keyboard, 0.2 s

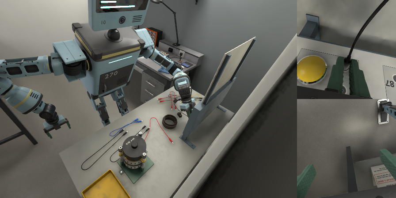R -542 847 560, 1 100 2, 72 -2 69, 110. L 356 692 623, 38 84 -40, 72 0 69, 11. Base. Camera 1563, 6 66 75, 100 -9 0

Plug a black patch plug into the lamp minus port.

L> z15
